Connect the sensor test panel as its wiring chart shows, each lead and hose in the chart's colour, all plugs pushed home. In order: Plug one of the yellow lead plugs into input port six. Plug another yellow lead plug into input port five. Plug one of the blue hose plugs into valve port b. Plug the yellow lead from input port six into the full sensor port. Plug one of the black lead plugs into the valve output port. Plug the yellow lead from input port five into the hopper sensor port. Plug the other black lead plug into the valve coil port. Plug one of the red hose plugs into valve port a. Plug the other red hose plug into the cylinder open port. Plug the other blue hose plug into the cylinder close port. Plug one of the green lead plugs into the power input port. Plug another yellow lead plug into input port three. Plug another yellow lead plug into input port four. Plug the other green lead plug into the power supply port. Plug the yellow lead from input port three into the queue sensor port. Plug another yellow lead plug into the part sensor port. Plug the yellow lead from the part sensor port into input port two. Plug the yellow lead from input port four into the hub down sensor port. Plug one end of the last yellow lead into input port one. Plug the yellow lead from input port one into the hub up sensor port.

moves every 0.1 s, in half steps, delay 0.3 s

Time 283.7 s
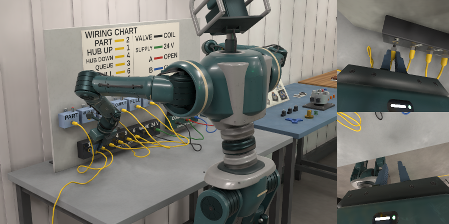C514 R557605741519597482568500574027e619564756 L422654701457582537566500575012e435568619

hold
hold
hold
L498498500498502500500
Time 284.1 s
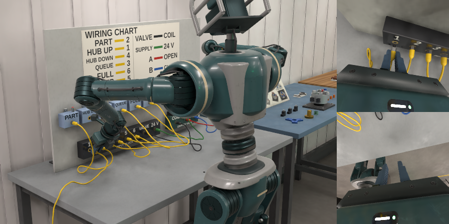C514 R557605741519597482568500574027e619564756 L422654702449574544566500575012e435571617

L496496502500504500500
L492496503500504500500
L491500505
L491500507
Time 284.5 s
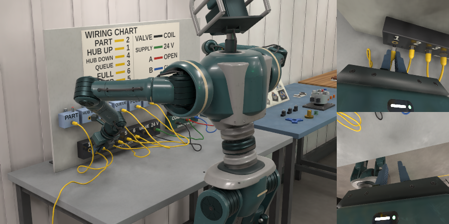C514 R557605741519597482568500574027e619564756 L422654702450574545567500574012e435571617

L493500509
hold
hold
hold
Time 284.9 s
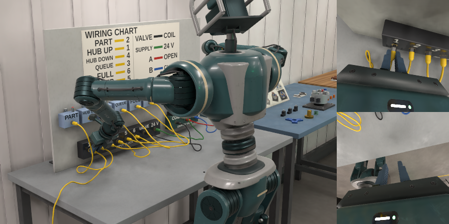C514 R557605741519597482568500574027e619564756 L420654703451574545568500574012e435571617

L493498505
hold
L493498505
hold
L493498505
